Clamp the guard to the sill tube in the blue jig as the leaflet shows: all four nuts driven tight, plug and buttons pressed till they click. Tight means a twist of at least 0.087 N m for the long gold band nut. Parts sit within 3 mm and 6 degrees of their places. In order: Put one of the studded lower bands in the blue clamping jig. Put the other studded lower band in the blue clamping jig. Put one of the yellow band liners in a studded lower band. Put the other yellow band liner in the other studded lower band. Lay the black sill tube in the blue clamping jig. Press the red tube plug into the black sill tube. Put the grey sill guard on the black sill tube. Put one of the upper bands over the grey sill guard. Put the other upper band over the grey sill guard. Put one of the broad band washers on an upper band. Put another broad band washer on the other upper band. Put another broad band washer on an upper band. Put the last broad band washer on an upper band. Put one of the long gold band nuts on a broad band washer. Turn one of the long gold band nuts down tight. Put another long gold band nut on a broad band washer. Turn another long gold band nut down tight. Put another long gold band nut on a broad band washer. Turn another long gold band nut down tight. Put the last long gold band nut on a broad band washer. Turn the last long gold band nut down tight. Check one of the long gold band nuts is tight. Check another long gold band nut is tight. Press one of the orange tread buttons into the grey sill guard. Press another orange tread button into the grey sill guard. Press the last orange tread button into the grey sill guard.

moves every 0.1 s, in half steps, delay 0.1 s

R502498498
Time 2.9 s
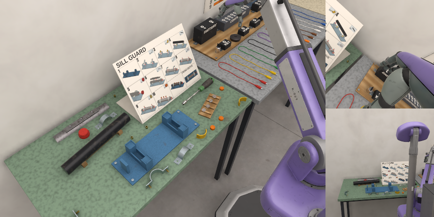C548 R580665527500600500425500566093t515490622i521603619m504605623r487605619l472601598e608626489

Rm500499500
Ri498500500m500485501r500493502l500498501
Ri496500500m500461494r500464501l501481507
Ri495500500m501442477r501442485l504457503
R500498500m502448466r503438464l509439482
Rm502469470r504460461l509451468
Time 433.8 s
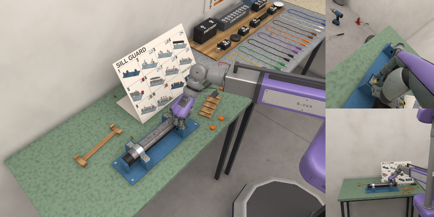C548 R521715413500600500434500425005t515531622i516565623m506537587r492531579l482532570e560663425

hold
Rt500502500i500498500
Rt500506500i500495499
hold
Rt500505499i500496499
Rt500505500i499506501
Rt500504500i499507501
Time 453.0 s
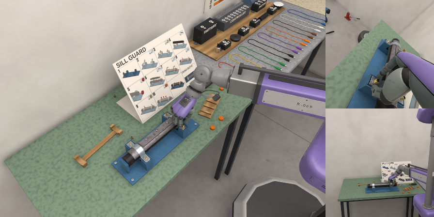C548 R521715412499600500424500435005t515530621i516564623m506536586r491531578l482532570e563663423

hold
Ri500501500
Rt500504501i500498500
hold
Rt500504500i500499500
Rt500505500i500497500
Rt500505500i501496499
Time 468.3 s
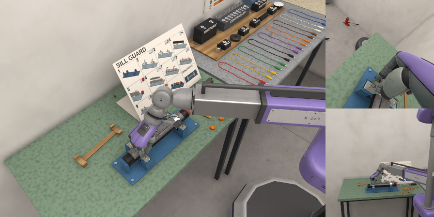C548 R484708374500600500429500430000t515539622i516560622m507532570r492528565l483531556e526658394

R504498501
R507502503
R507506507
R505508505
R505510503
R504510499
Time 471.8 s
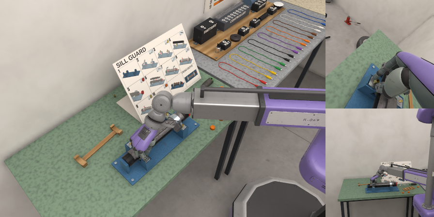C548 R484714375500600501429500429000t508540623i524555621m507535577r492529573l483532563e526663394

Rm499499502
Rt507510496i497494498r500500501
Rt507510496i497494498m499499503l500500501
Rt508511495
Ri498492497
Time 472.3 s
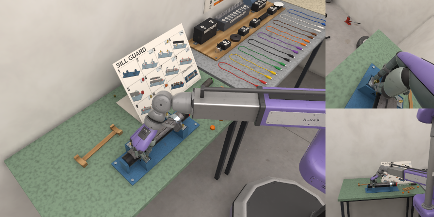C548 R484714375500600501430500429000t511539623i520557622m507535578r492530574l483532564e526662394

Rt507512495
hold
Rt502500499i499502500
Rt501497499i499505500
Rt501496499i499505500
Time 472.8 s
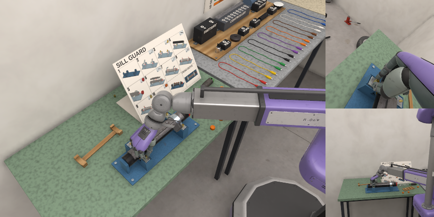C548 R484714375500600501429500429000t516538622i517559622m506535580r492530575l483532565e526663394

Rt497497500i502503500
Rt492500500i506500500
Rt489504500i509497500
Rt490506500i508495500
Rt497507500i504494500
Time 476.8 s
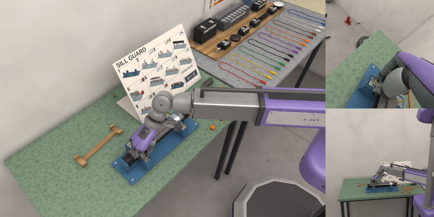C548 R484714375500600501429500429000t516537622i516561622m506535581r492530575l483532565e526663394

Rt491501500i507500499
Rt489504500i510496499
Rt492506499i508495499
Rt498507499i503494499
Rt504511499i497492499
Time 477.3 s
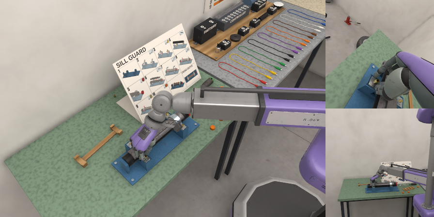C548 R484714375500600501429500429000t506537622i526560622m506535581r492530575l483532565e526663394

Rt508513498i495490498
Rt509510498i496494499
hold
Ri498496499
Rt507511496i498495498
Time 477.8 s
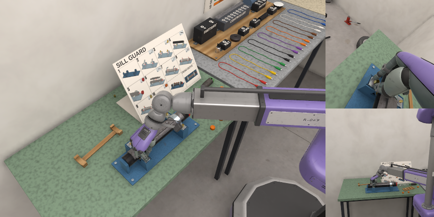C548 R484714375500600501430500429000t510538624i522555621m506536581r492530575l483532565e526663394

Ri497494498
Rt507512495i497493498
Rt507512495i497492498
hold
hold
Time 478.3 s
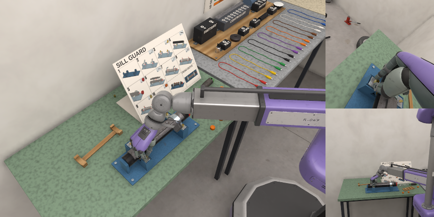C548 R484714375500600501430500429000t514538623i518558622m506535581r492530575l483532565e526663394

Rt501501499i498502500
Rt501498499i499505500
Rt501497499i499506500
Rt498498499i501504500
Rt494500500i506501500
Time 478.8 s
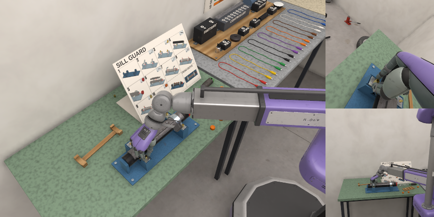C548 R484714375500600501429500429000t516536622i516562622m506535581r492530575l483532565e526663394

Rt490503500i510497499
Rt490505500i510495500
Rt495506499i505494499
Rt502509499i499493499
Rt507513497i495490497
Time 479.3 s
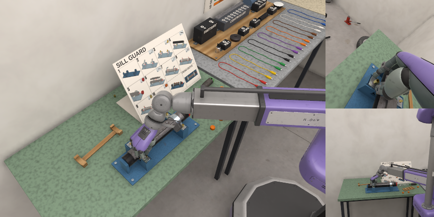C548 R484714375500600501429500429000t506537623i527559622m506535581r492530575l483532565e526663394

Rt508514497i495491497
Rt507510498i497495499
Rt507510497
Ri497495498
Rt507511496
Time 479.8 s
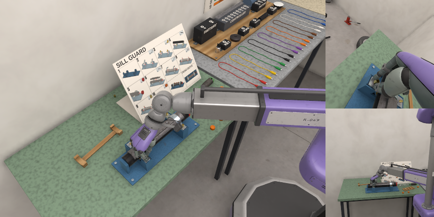C548 R484714375500600501430500429000t510538623i523556621m506536581r492530575l483532565e526663394

Ri497494498
Rt507512495i497493498
hold
Ri499491497
hold
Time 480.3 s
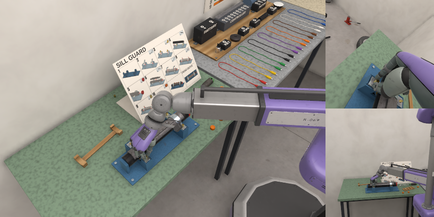C548 R484714375500600501430500429000t515538623i518558622m506535581r492530575l483532565e526663394

Rt501499499i499503500
Rt501496499i499506500
Rt500496499
Rt495498499i503503500
Rt491502500i508499500
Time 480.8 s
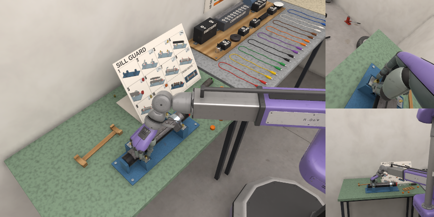C548 R484714375500600501429500429000t516536622i516563622m506535581r492530575l483532565e526663394

Rt489505500i510496500
Rt493507500i507494500
Rt499508499i501493499
Rt505511498i496491498
Rt508514497i495490497
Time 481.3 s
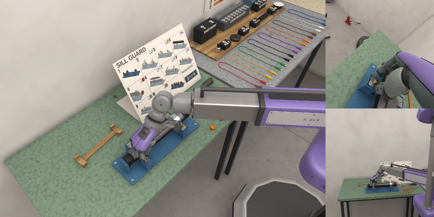C548 R484714375500600501429500429000t505537623i526558622m506536581r492530575l483532565e526663394

Rt509510498i497494499
hold
Rt507510497i498495499
Rt507511496
Ri497494498
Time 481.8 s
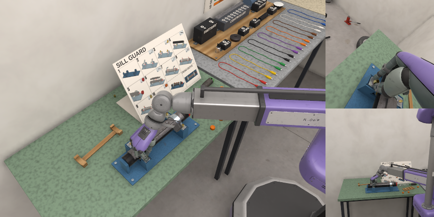C548 R484714375500600501430500429000t510538623i522556621m506536581r492530575l483532565e526662394

Rt507512495i497494498
Rt507512495i497493498
Rt507512495
hold
Rt502500499i499503500
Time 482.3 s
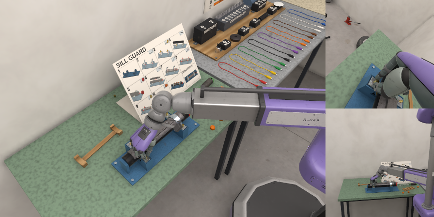C548 R484714375500600501430500429000t514538623i517558622m506535581r492530575l483532565e526663394

Rt501497499i498506500
Ri499506500
Rt497498500i502504500
Rt493500500i507500499
Rt490504500i510497499
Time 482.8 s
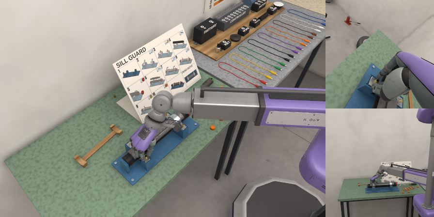C548 R484714375500600501429500429000t515535622i516564622m506535581r492530575l483532565e526663394

Rt491505500i509495500
Rt496507500i503494500
Rt503510498i498491498
Rt507514497i495489497
Rt509511497i496493498
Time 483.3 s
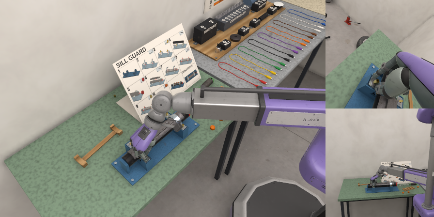C548 R484714375500600501429500429000t507538623i525555621m506536581r492530575l483532565e526663394

hold
Rt507510497i498496499
Ri498495498
Rt507511496i497495498
Rt507511495
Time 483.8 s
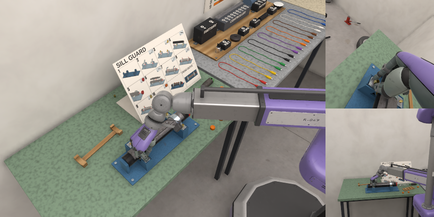C548 R484714375500600501430500429000t511538623i522556621m506536581r492530575l483532565e526663394

Rt507512495i497493498
hold
Rt506512495
Rt502501499i498501500
Rt501498499i498504500
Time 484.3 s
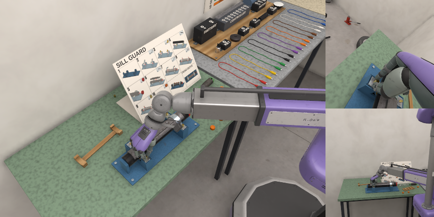C548 R484714375500600501430500429000t515538623i518558622m506535581r492530575l483532565e526663394

Rt501497499i498506500
Rt499498499i501504500
Rt494499500i505502500
Rt490502500i509498499
Rt489505500i509496499
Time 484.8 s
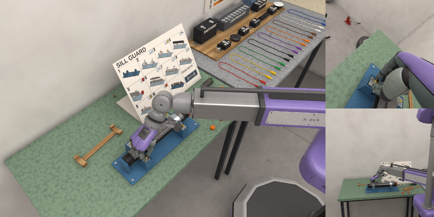C548 R484714375500600501429500429000t514535622i518564622m506535581r492530575l483532565e526663394

Rt494506500i506494500
Rt501508499i500493499
Rt506512498i496490498
Rt508514497i495490497
Rt508510498i497495499
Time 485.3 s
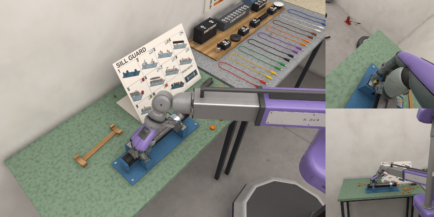C548 R484714375500600501429500429000t507538623i524555621m506536581r492530575l483532565e526663394

hold
Rt508510497i498495499
Rt507511496i497495498
Rt508511495i497494498
Rt507512495i497494498
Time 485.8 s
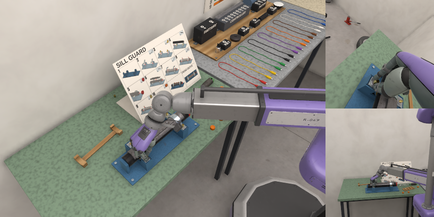C548 R484714375500600501430500429000t511538623i521556621m506536581r492530575l483532565e526662394

Rt507512495i498493498
hold
hold
Rt501500499i498503500
Rt501497499i498506500
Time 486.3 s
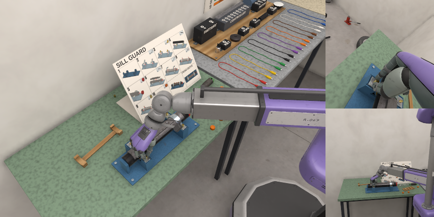C548 R484714375500600501430500429000t515538623i517558622m506535581r492530575l483532565e526663394

Rt500497499i499506500
Rt496498500i503503500
Rt492501500i508500499
Rt490504500i510496499
Rt492506499i507495499
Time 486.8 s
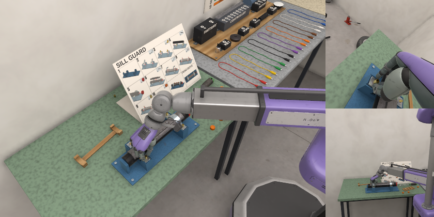C548 R484714375500600501429500429000t512535622i519563622m506535581r492530575l483532565e526663394

Rt498507499i502494499
Rt504511499i497492499
Rt508513498i496490498
Rt509510498i497494499
hold
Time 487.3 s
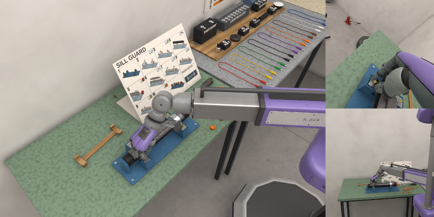C548 R484714375500600501430500429000t508539623i524555621m506536581r492530575l483532565e526663394

Ri498496499
Rt507511496i497495498
hold
Rt507512495i496494498
Rt507512495
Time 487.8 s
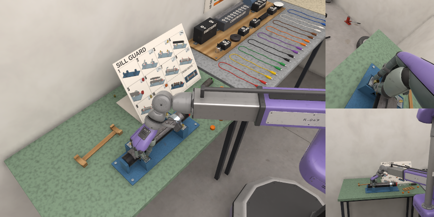C548 R484714375500600501430500429000t512538623i521557622m506536581r492530575l483532565e526663394

hold
Rt505512495i500491497
Rt501501499i499502500
Rt501498499i499505500
Rt500496499i499505500
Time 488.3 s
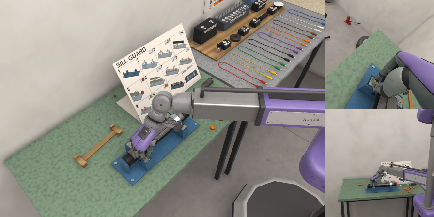C548 R484714375500600501430500429000t516538623i517559622m506535581r492530575l483532565e526663394

Rt497497499i501504500
Rt493500500i506501500
Rt490503500i509497500
Rt490506500i509495500
Rt495507500i504494500
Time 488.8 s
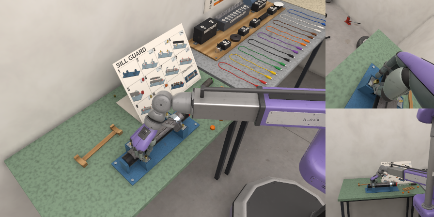C548 R484714375500600501429500429000t510536622i522563622m506535581r492530575l483532565e526663394

Rt502509499i499492499
Rt507513497i496490497
Rt509514496i496490497
Rt508510497i497495498
hold
